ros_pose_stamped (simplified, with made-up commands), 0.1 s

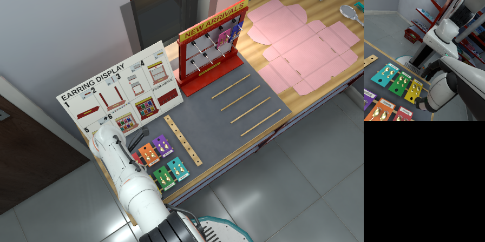R 488 11 82, 3 0 -100, -100 0 -3, 70, tips 21 21 176, 34 112 178, 9 112 177, -14 57 94, -31 55 84. Base. Camera 309 -17 1096, 30 -20 -93, -56 -83 0
pose: {position: {x: 0.4885, y: 0.0112, z: 0.0815}, orientation: {x: -0.708, y: 0.706, z: -0.012, w: 0.008}}
gripper: {position: 0.0704}
thumb: {thumb_x: 0.0210, thumb_y: 0.0208, thumb_z: 0.1764}
index: {index_x: 0.0341, index_y: 0.1124, index_z: 0.1780}
middle: {middle_x: 0.0093, middle_y: 0.1125, middle_z: 0.1774}
ring: {ring_x: -0.0138, ring_y: 0.0570, ring_z: 0.0938}
little: {little_x: -0.0306, little_y: 0.0551, little_z: 0.0844}
base: {forward: 0.0000, left: 0.0000, turn_left: 0.000}

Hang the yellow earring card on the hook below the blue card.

pose: {position: {x: 0.4863, y: 0.0207, z: 0.0730}, orientation: {x: -0.709, y: 0.706, z: -0.001, w: 0.001}}
gripper: {position: 0.0703}
thumb: {thumb_x: 0.0211, thumb_y: 0.0209, thumb_z: 0.1764}
index: {index_x: 0.0341, index_y: 0.1125, index_z: 0.1780}
middle: {middle_x: 0.0093, middle_y: 0.1126, middle_z: 0.1774}
ring: {ring_x: -0.0139, ring_y: 0.0570, ring_z: 0.0936}
little: {little_x: -0.0303, little_y: 0.0550, little_z: 0.0844}
base: {forward: 0.0000, left: -0.0002, turn_left: 0.000}
